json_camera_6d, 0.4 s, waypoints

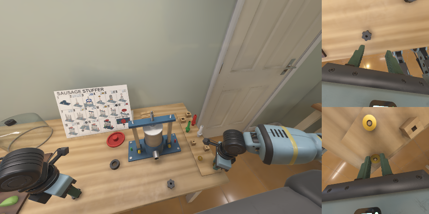R 279 292 545, 0 77 64, 38 -59 71, 24. L -336 308 391, 0 77 64, 98 12 -15, 54. Base. Head -12 40. Camera 1362, 0 -77 -64
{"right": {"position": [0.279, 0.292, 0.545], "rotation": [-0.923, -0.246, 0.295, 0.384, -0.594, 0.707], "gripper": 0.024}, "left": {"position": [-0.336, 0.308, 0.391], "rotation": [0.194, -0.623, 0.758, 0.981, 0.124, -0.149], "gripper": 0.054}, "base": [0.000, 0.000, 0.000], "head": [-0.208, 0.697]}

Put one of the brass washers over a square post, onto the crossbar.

{"right": {"position": [0.278, 0.280, 0.535], "rotation": [-0.926, -0.243, 0.290, 0.378, -0.596, 0.708], "gripper": 0.018}, "left": {"position": [-0.348, 0.319, 0.406], "rotation": [0.194, -0.623, 0.758, 0.981, 0.124, -0.149], "gripper": 0.054}, "base": [0.000, 0.000, 0.000], "head": [-0.222, 0.686]}
